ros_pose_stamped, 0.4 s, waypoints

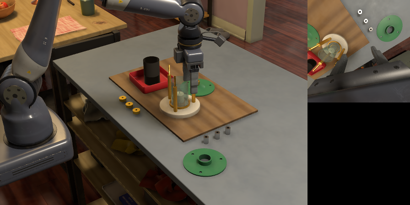R 488 -256 175, 0 0 -100, -36 -93 0, 69. Base. Camera -214 -1224 842, 44 73 -52, 85 -53 -4
pose: {position: {x: 0.4882, y: -0.2562, z: 0.1746}, orientation: {x: 0.983, y: -0.181, z: 0.000, w: 0.000}}
gripper: {position: 0.0689}
base: {forward: 0.0000, left: 0.0000, turn_left: 0.000}

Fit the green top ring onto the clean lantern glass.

pose: {position: {x: 0.4454, y: -0.3690, z: 0.0925}, orientation: {x: 0.983, y: -0.181, z: -0.003, w: 0.004}}
base: {forward: -0.0001, left: 0.0000, turn_left: 0.000}
